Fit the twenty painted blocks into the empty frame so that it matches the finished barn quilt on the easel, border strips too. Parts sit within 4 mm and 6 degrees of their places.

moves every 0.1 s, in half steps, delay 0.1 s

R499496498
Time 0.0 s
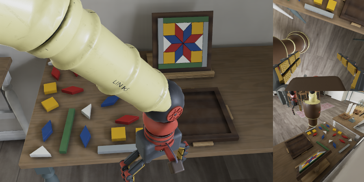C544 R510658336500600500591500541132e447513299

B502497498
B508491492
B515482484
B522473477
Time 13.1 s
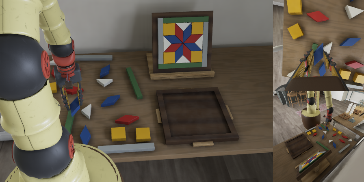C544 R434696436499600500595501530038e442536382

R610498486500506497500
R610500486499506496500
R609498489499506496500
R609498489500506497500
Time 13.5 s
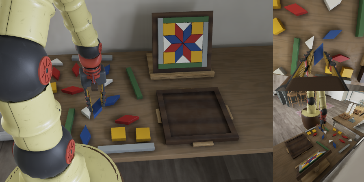C544 R460696434499600500597501525038e454535381

R609498489499506498500
R611498488499506498500
R609496489500506497500
R608498487500506497500
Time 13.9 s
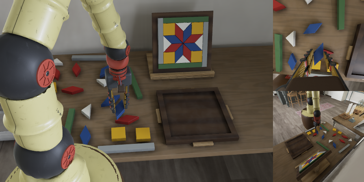C544 R484695432499600500598501521038e465537380

R609496489499506496500
R608496490499506496500
R608498490500506497500
R606500489500506497500
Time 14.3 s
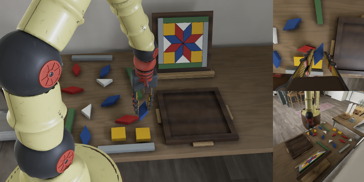C544 R507695430499600500599501516038e476539380

R608498490500506497500
R608500490499506498500
R606504489499506498500
R604506488500506497500
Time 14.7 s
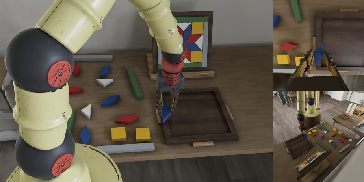C544 R530696428499600500599501512038e489543380

R598506491
R578506491499504496500
R559504494499504496500
R536500497500504497500
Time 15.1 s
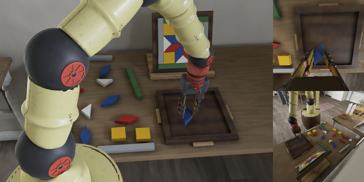C544 R551698426499600500600501509038e500549380

R516498497
hold
R499496498
hold
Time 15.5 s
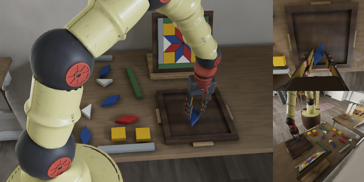C544 R556699425500600500600500507038e503550380

hold
hold
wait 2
R495496497
hold
